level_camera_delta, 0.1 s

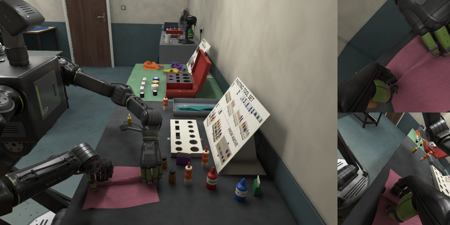R -242 606 648, 1 100 0, -1 0 100, 37, tips 15 25 123, 21 79 125, 4 76 125, -13 73 122, -27 75 109. L -66 606 680, 3 100 -1, -1 1 100, 0, tips 16 -45 121, 21 -60 124, 4 -60 125, -12 -57 122, -28 -60 109. Base. Camera 620, 1 44 90, 100 -2 0

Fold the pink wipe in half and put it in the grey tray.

R500503497499500500498t500498500i500494500m500498500r500497500l500498500 L500500500500500500501t500497499i500502499m500501500r500499500l500500500 B500500500
